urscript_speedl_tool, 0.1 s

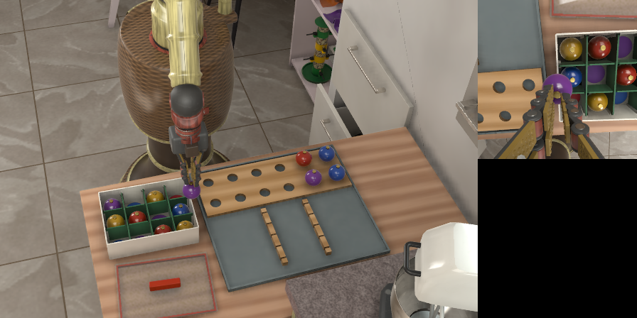R -89 1393 1236, 1 100 1, -97 1 -25, 9. Base. Camera 1557, 2 73 68, 100 -3 0

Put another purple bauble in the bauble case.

speedl(in_tool([0.086, 0.231, 0.002, 0.00, 0.00, 0.00]), a=5)
rq_move(240)
set_base([0.000, 0.000, 0.00])
